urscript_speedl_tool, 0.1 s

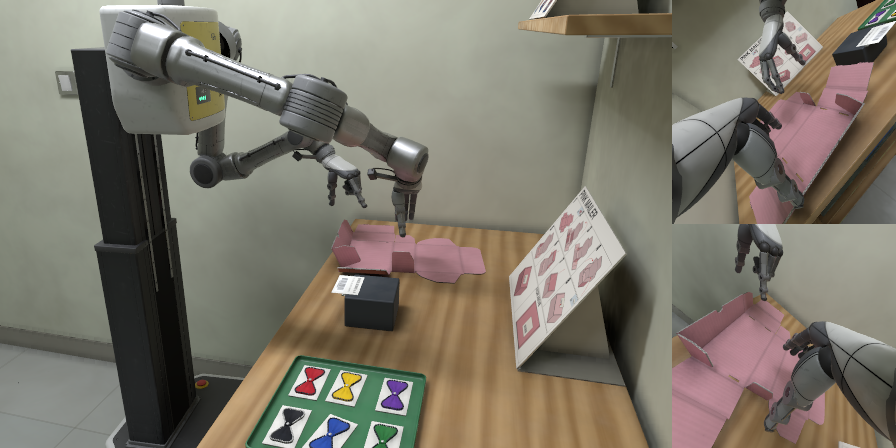R 166 488 1312, 0 100 0, 14 0 99, 104, tips 9 -10 133, 25 112 135, 6 112 135, -11 112 131. L 29 493 1509, 13 99 -6, -83 14 54, 72, tips 9 10 133, 16 -110 135, 6 -47 80, -11 -43 72. Base. Camera 1430, 0 35 94, 100 1 0

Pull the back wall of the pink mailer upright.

speedl(in_tool([0.000, 0.000, 0.000, 0.00, 0.00, 0.00]), a=5) # right
rq_move(27) # right
set_thumb([0.000, 0.063, 0.021]) # right
set_index([0.000, -0.038, 0.013]) # right
set_middle([0.000, -0.014, 0.000]) # right
set_ring([0.000, -0.025, 0.000]) # right
speedl(in_tool([0.000, 0.000, 0.000, 0.00, 0.00, 0.00]), a=5) # left
rq_move(77) # left
set_thumb([0.000, 0.000, 0.000]) # left
set_index([0.000, 0.000, 0.000]) # left
set_middle([0.000, 0.000, 0.000]) # left
set_ring([0.000, 0.000, 0.000]) # left
set_base([0.000, 0.000, 0.00])
